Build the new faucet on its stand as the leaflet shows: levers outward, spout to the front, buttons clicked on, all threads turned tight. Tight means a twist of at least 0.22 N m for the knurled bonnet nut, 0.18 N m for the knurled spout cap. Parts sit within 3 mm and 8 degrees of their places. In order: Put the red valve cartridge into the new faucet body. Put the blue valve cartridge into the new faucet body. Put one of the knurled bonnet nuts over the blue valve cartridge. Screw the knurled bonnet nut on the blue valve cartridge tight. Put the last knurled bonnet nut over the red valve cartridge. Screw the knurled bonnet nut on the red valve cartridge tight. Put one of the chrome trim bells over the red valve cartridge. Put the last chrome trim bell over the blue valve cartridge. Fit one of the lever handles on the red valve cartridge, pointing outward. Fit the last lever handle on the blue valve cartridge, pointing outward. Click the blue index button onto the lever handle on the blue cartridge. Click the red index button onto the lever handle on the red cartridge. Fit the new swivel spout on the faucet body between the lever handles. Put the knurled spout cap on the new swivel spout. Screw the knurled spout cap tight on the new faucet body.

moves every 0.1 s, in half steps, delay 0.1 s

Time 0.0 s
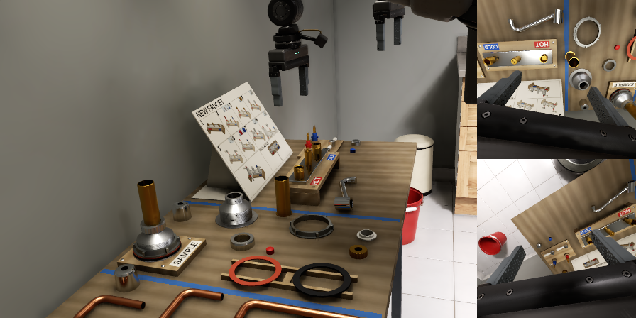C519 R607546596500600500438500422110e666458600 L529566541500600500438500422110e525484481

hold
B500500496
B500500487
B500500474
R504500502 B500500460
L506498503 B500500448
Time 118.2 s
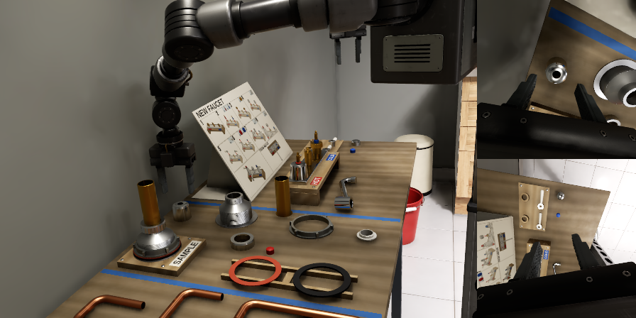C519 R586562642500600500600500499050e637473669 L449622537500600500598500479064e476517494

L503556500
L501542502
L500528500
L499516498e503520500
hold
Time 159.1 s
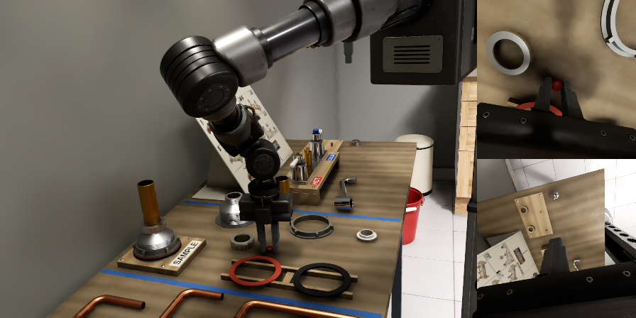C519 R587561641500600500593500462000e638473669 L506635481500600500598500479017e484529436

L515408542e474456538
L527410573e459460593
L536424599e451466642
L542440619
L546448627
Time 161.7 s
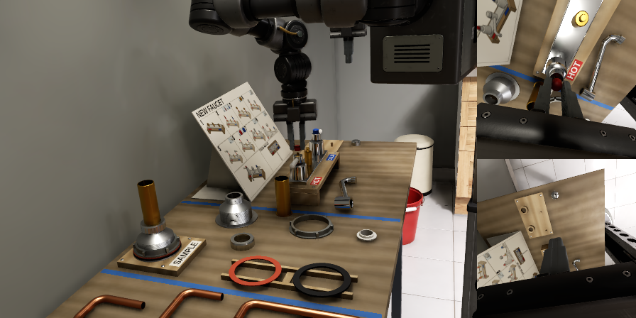C519 R587561641500600500593500462000e638473669 L531603552500600500598500479017e487506523

L500522500
L499520498
L499518498
L499522498
L499524498
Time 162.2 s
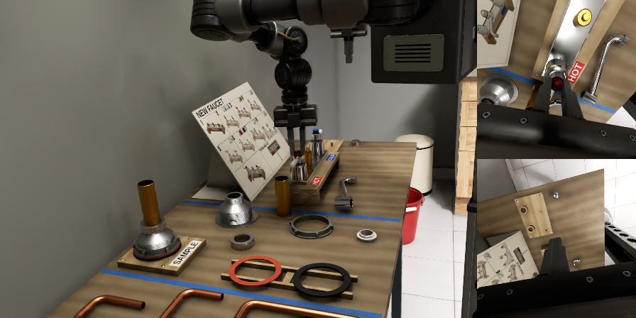C519 R587561641500600500593500462000e637473669 L531606552499600500598501479017e487508523

hold
hold
hold
L499508498
L499502498
L499500498
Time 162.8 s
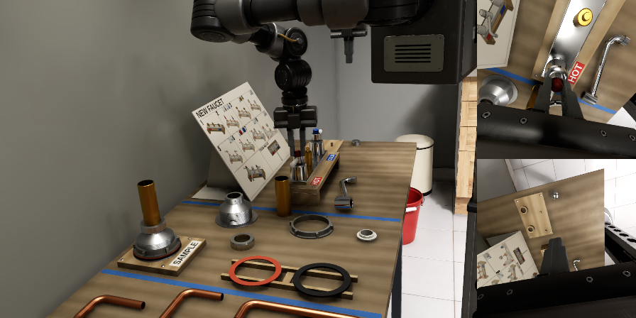C519 R587562641500600500593500462000e637473669 L531607552500600500598500479017e487509523

L499500498498500501514
hold
hold
L500500500
L500496500
L501480502500498500500
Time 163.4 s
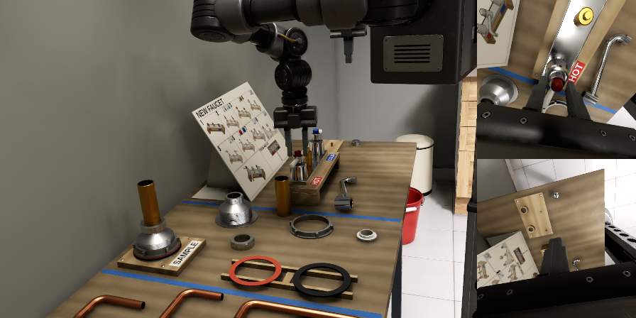C519 R587561641500600500593500462000e638473669 L531607552499600499598500479031e487509523

L504462499500490500500
L514458499497458500500
L525466496494424502500
L532484495492398503500e527474538
L536500495491386505500e533474545
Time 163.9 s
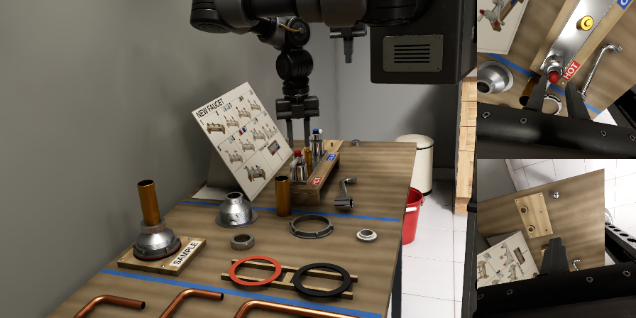C519 R587561641500600500593500462000e638473669 L534599552499600497599501511031e489503527

L536510495491382507500
L538510493492380509503
L538512493491380512500
L538512493493380513500e530510538
L538512493492380516500e536498543
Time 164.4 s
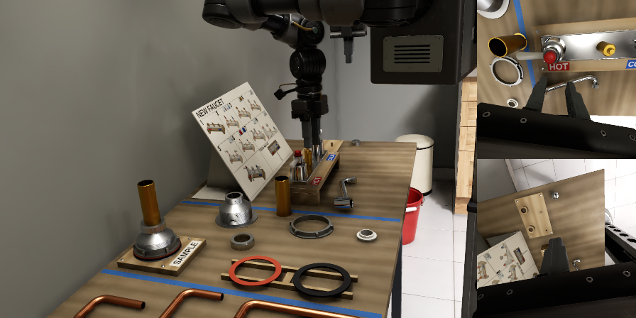C519 R587561641500600500593500462000e638473669 L543601551499599489547510588031e496504536

Re500502500 L538512493492378516500e535498539
L538512493492380519500
L538512493492382519500
L536510495492382522500
L538512493493380523500e532522528
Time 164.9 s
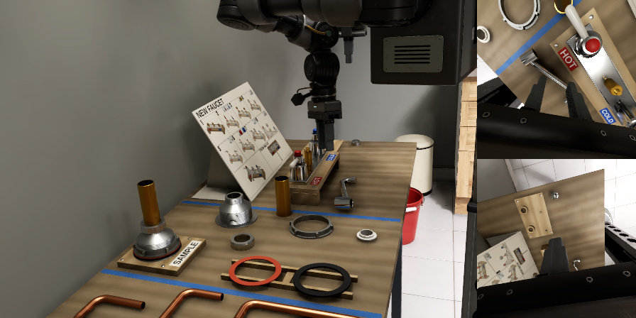C519 R587561642500600500593500462000e638474669 L552604549499598482452516587034e504507544

L538512493492380526500e540504535
L537518492494386528500e540510532
L529538488494412522500e529536521
L518554484495442514500
L506558482498470507500e501564494
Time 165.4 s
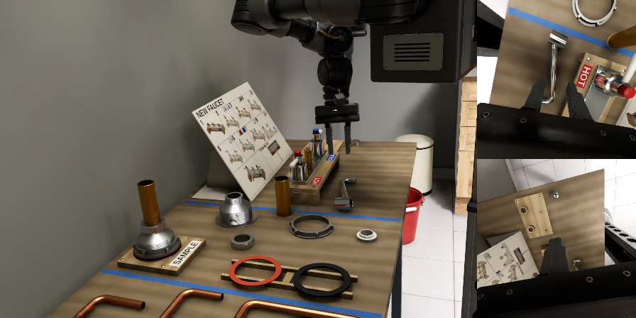C519 R587562642500600500593500462000e637474669 L560610547498597475402503519034e511514549

L500542487e499548493
L498526491
L499516496
hold
hold
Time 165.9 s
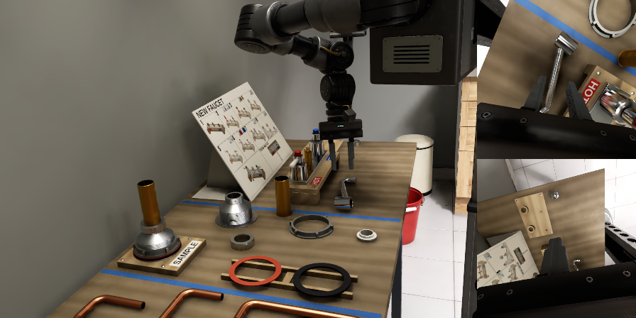C519 R587561641500600500593500462000e638474669 L560618545498597474401501511034e511521548

hold
hold
L500512503506502508500
L501526507509504515500
L504544512509506518500
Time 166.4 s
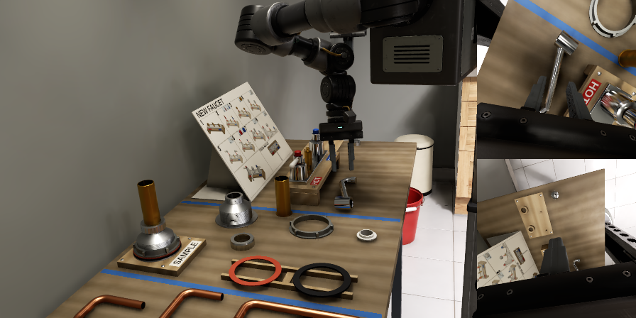C519 R586561641500600500593500462000e638474669 L560619545496597476401498511034e514522550

L504554515508506517500
L503558513504504512500
L501556512
L500546510
L501534507e504532492
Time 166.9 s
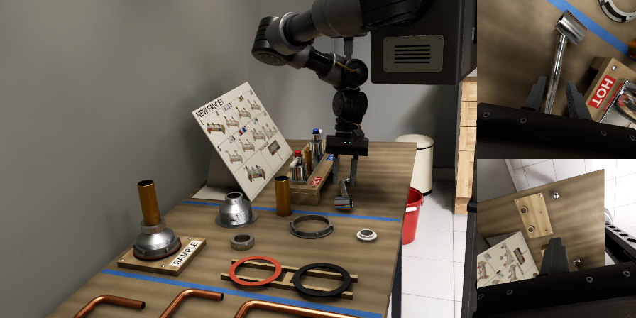C519 R587562642500600500593500462000e638474669 L561631548485597480402488514034e521530553

L502522506e499530488
L502514503e496528488
hold
hold
hold
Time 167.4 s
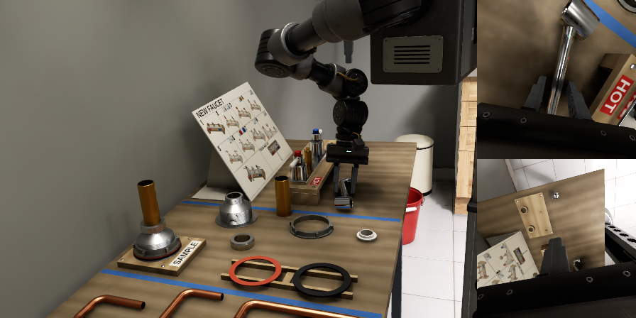C519 R587562641500600500593500462000e638474669 L561636549485597480402488514034e522537551

L499500498500500500466
hold
hold
L500500500
hold
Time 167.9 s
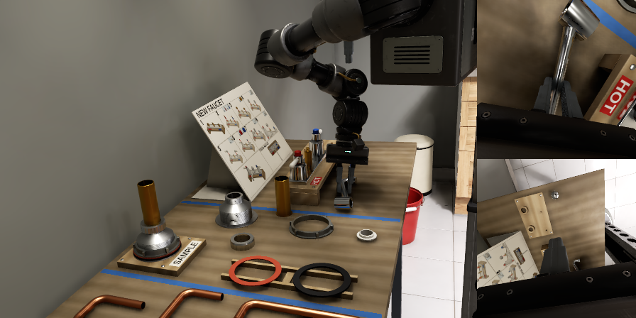C519 R587561641500600500593500462000e638474669 L561636549485597480402488514016e522537551

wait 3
L500482500
L500460500
L501426504503504498500
R499500498500498500540 L503400513508512494500e480412513
R487500490497490502540 L506384531517528486500e471390508
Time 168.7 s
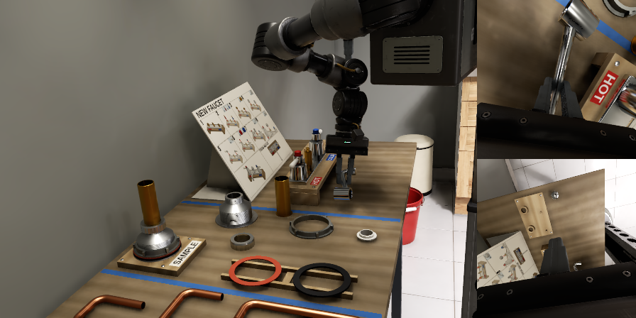C519 R587562642500600500593500462000e638474669 L561627550486597482402489515016e520532552

R470504478492478506540 L513382549528548481500
R444508460487458513540 L516394569541568478500
R421510445482442519540e463514501 L514412583555582480500
R399512429479426529500e453522501 L506424586565588485500
R387514420477416536500e448530502 L494430581568586493500
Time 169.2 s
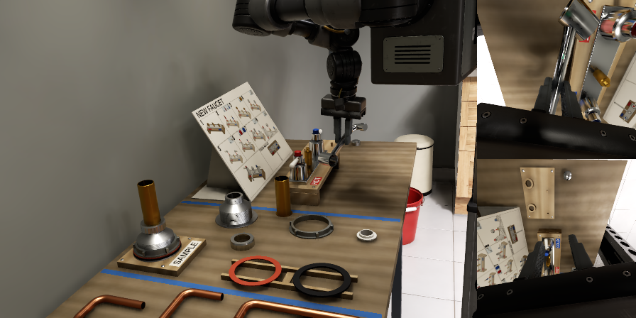C519 R573563632491599487600509497052e630476669 L565601566503598522423488563016e506510546

R389514422482418539500 L480436566565578502500
R398510427485426539500 L471442553562566508500
R408508434488436540500 L465446543559558510500
R414508438491440540500 L461448538558550513500
R416508441492444542500 L456450534559546517500
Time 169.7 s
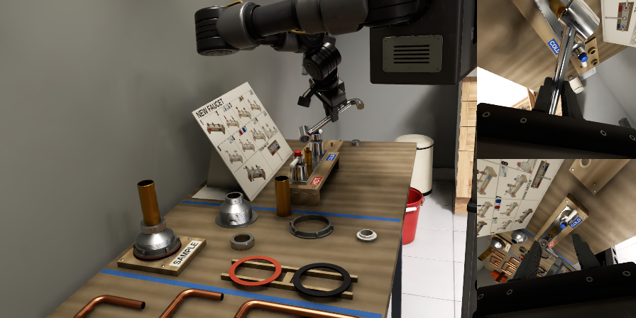C519 R549566615475590465578540549052e618485669 L559586579522577560467448579016e484522516

R423512443494448541500e457538493 L452454530558540519500
R432516449494458535500e457534490 L454460528553534519500
R450522458497472525500 L466472524541524516500
R471524472498486514500 L484490525526514510500
R488522484 L499502521
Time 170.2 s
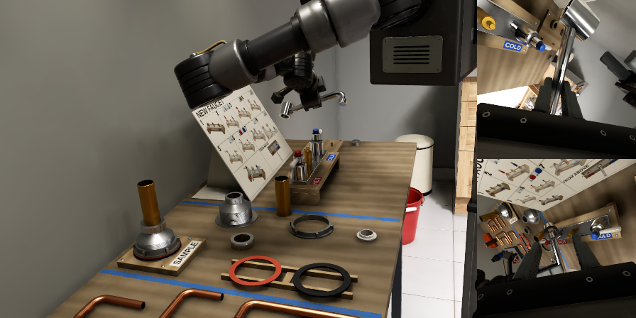C519 R534570604467582453548557567052e609493667 L550578586530555578494419559016e481540489

R495516494 L505508516
R499510496 L505504509
L502502503500500500500
R498500497 Le498496501
R499498498 L500500497
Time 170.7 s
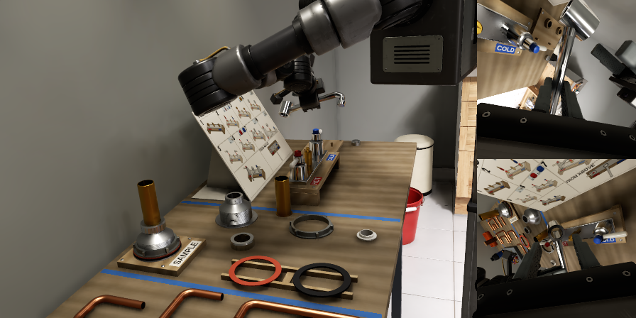C519 R534573603467582453547558567052e607495667 L550579588530554578495419558016e482542490

hold
hold
hold
R496510495492500503500
R493522491486500508500
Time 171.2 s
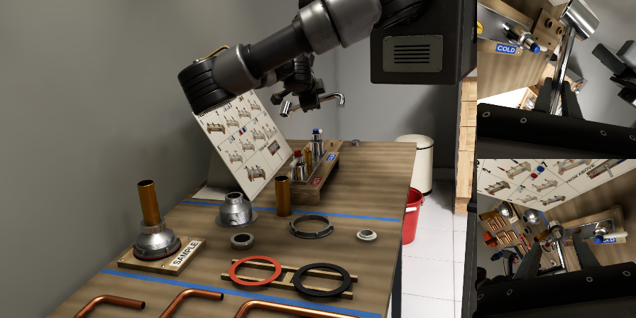C519 R534573603467582453547558567052e607494667 L550580588530554578495419558016e482542489

R489538483480500510500
R484544477482500509500
R479546470
R477542467495500504500
R482532471
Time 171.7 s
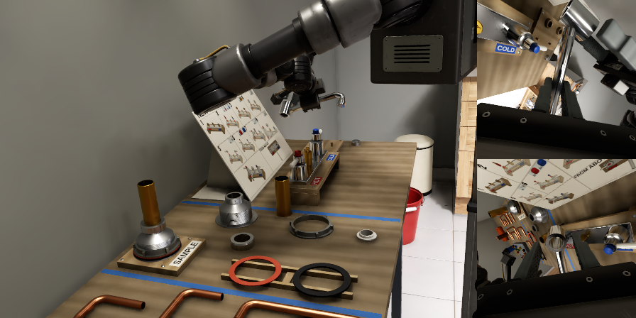C519 R530583597462573443543568559052e606508667 L550580588530554578495419558016e482542489

R487524477
R493514488
R495510494
hold
hold
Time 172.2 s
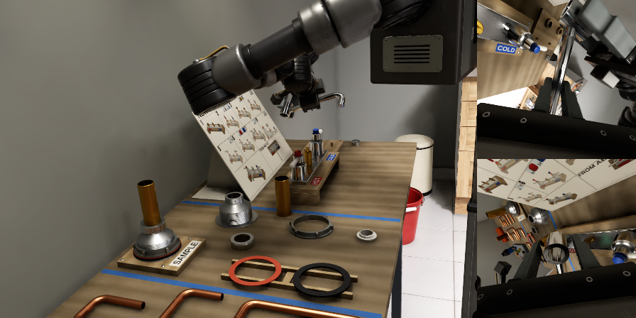C519 R527587594462573443543568559052e603511666 L550579588530554578495419558016e482542489

hold
R502500499500500500460
R502500499500500500460
R502500499500500500460
R500498500500500500465
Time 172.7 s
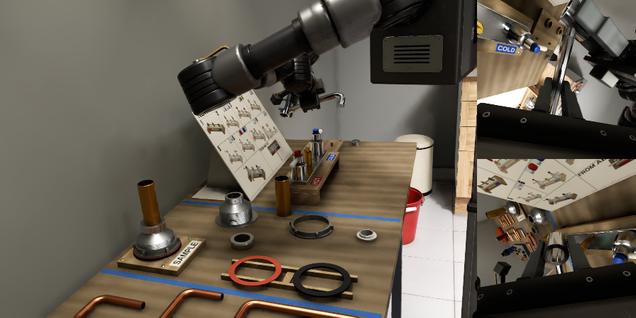C519 R528587594462573443543568559034e602511665 L550579588530554578495419558016e482542489

hold
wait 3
L502500499500500500526
hold
hold
L500500500
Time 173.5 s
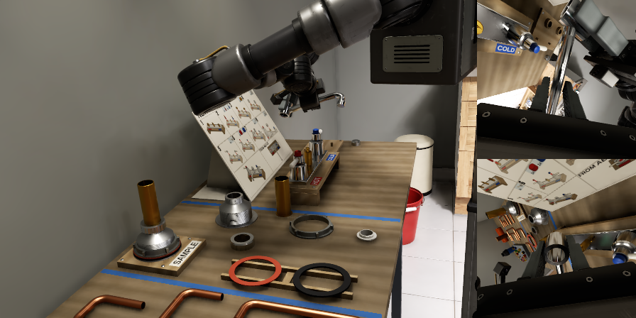C519 R527587594461573443543568559034e602511665 L550579588530554578495419558030e482542489

hold
hold
L498494491
L492484476
R505504494505500496500 L477472452496500501500
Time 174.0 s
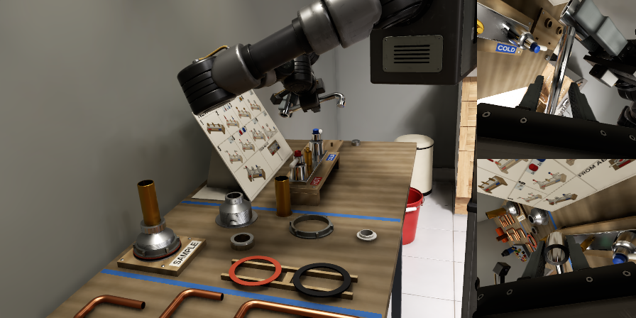C519 R527587594461573443543569559034e602511666 L550578586530554578495419558042e481541488

R511512484514496492500 L459464425490498503500
R519526470529492485500 L439464403479496506500e461384437
R530540454544486478500e399452439 L421472389466494509500e464358437
R541552442558482470500 L411478382456492512500e473346442
R549558436567478466500 L403484378451490513500
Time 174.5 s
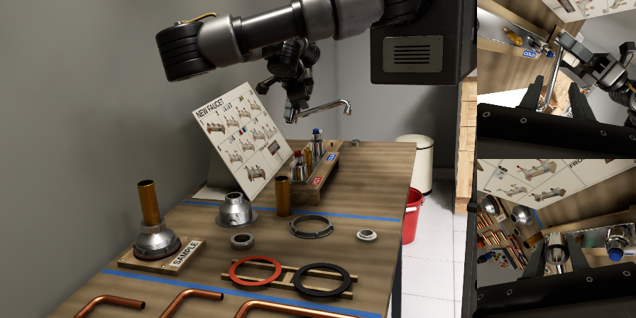C519 R533594587475589462544545578034e585504655 L535571565525570567497431572042e474516474

R546552442564480465500 L403484378451492515500
R539542452553482471500 L404482377453492514500
R528530468537488476500 L407480377450492514500e515406441
R518522481523492484500 L407480380450490514500e518418445
R511516491511496491500 L406478383450490514500e520432454
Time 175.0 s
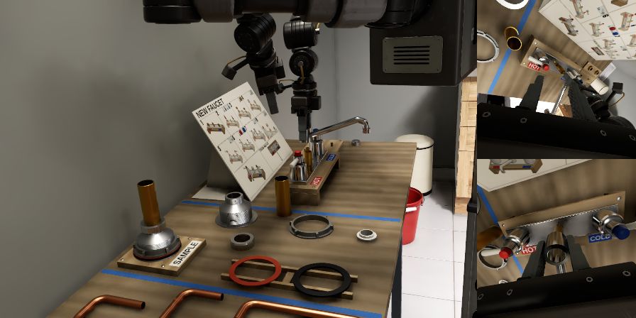C519 R540604576497600497538504592034e562499628 L515567538513590541497459591042e475496460

R506514498 L406478383451490512500e521438456
R503508500 L414480390456492512500e524430469
L428482404463494511500e525426483
L445484426471496508500e521436494
L463488450479496506500e515458503
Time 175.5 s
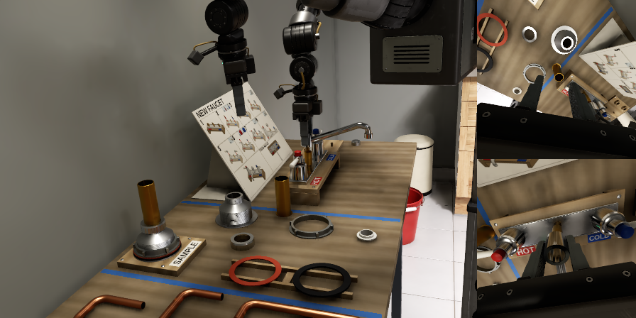C519 R541606576499600500537500593034e559501623 L495563513502600509493491599042e480480450

L477492470485498504500e508474504
L486496483e505486504
L491498492496500501500e502492503
L496500495e501498504
R502500499 L499500498498500501500
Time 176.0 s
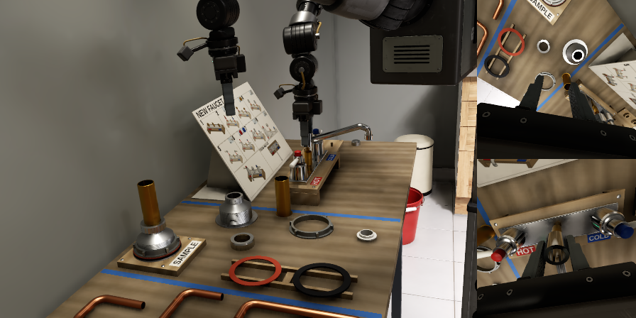C519 R541606576499600500537500593034e559501623 L491561507500600500492500600042e482473450

hold
hold
hold
hold
R502496499
hold
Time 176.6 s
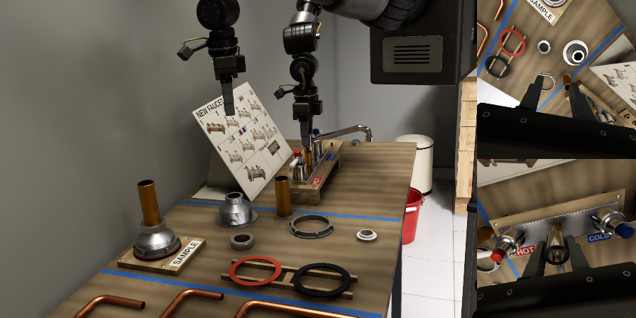C519 R541606576499600500537500593034e559501623 L491561507500600500492500600042e482473450

hold
hold
R503500500497500490500
R504502502494500482500
R506514501494500482500
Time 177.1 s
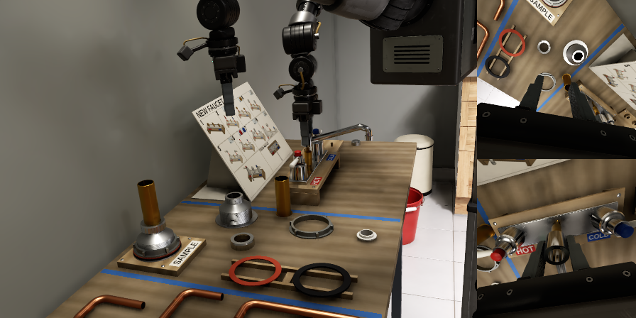C519 R542606576504600499537500593034e559501623 L491561507500600500492500600042e482473450

R503524500494500489500
R503528500
R501526502
R502522499
R502520499
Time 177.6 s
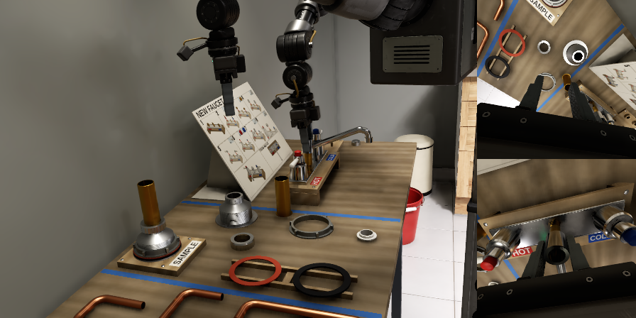C519 R542612576508600496537500593034e559507623 L491561507500600500492500600042e482473450

R500522500500500497500
R501526502
R501528502
R501528502
R501528502
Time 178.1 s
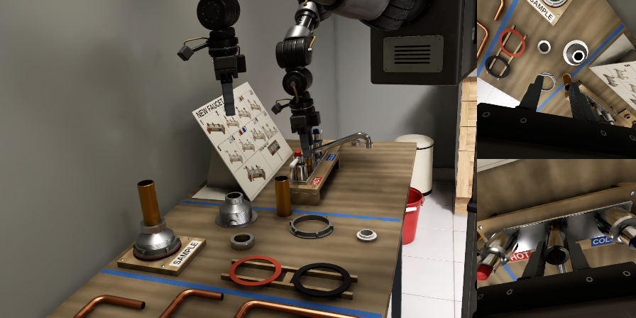C519 R542616576509600496537500593034e558509622 L491561507500600500492500600042e482473450

R501528502
R501528502
R501528502
R501528502e497516490
R501528502
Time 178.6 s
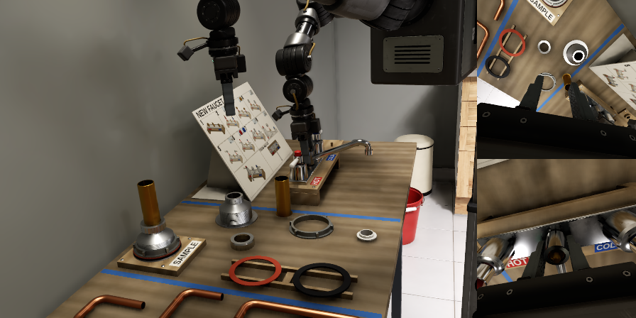C519 R542621576509600496537500593034e558513621 L491561507500600500492500600042e482473450

hold
R501518502
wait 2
R501506502
R501500502
hold
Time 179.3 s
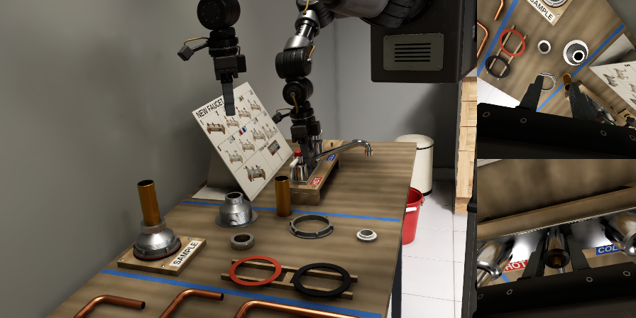C519 R542622576509600496537500593034e558514620 L491561507500600500492500600042e482473450

R501498502500500500514
hold
hold
hold
hold
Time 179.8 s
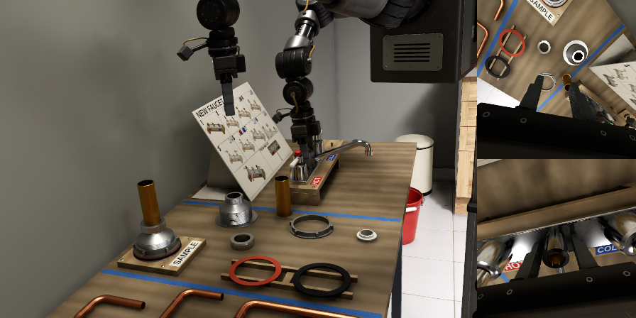C519 R542622576509600497537500593048e558514621 L491561507500600500492500600042e482473450

hold
R499498498
R497482500
R497458502
R497424510
R502400516500498500500
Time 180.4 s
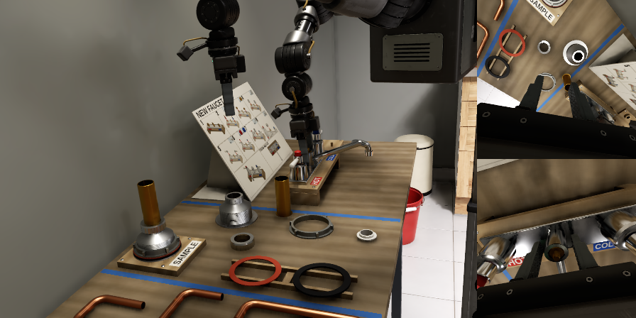C519 R541615577509600496537500593048e558509622 L490561507500600500492500600042e482473450

R512386539
R531394562501496502500e544406562
R552430589500494503500e562428583
R568468607500494503500
R577508615500494503500
